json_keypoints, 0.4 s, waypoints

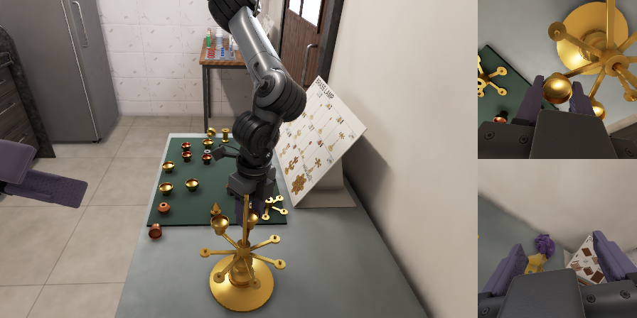R 398 -169 430, 89 42 -17, 38 -48 79, 94. L 432 170 129, 0 0 -100, -26 -96 0, 38. Base. Camera 651 -263 597, -42 72 -55, 85 52 3
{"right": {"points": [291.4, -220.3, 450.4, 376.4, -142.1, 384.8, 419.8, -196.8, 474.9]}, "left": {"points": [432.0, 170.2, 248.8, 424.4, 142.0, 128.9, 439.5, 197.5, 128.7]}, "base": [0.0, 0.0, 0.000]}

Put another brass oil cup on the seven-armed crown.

{"right": {"points": [291.2, -220.7, 450.1, 376.3, -142.3, 384.8, 419.5, -197.1, 474.9]}, "left": {"points": [432.0, 170.2, 247.8, 422.3, 134.8, 127.9, 441.4, 204.8, 127.7]}, "base": [0.0, -0.1, 0.000]}
